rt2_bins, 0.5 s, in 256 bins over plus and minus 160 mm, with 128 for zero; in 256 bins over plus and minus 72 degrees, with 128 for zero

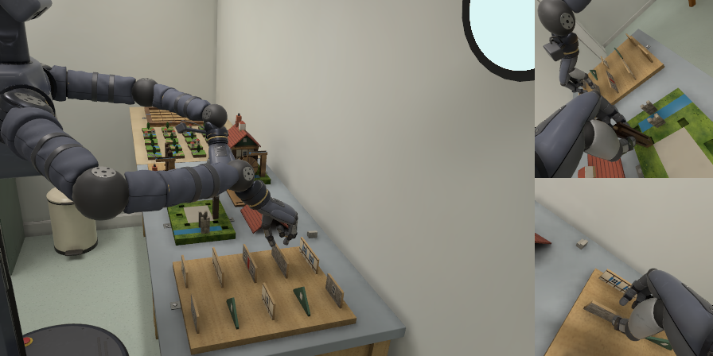R 616 -428 934, 5 -1 -100, 98 -17 5, 9, tips 15 30 124, 15 64 125, 6 44 75, -10 40 66, -21 39 60. L 526 -181 970, 0 -1 -100, 9 100 -1, 5, tips 16 -31 125, 16 -58 126, 6 -44 67, -10 -41 61, -22 -40 55. Base. Camera 184 -1264 1499, 39 84 -39, 92 -39 6

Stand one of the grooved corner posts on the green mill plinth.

0 128 128 128 128 128 128 230 128 128 128 128 128 128 128 128 128 128 128 128 128 128 128 128 128 123 123 127 128 255 128 128 128 128 128 128 128 128 128 128 128 128 128 128 128 128 128 128
